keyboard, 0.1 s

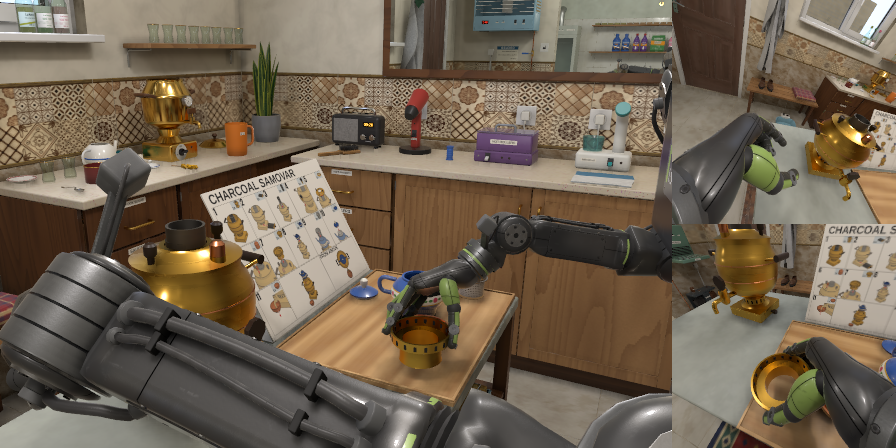R 139 441 865, -24 81 -53, -91 0 42, 88, tips 14 -4 124, 22 103 125, 2 95 125, -13 95 122, -28 96 107. L -200 245 481, 19 58 79, 97 0 -23, 24, tips 15 -20 124, 15 -74 125, 7 -44 74, -10 -40 66, -22 -39 59. Base. Camera 1279, 0 28 96, 100 0 0

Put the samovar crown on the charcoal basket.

R> a14 r19 s3 e1 x15 L> x1
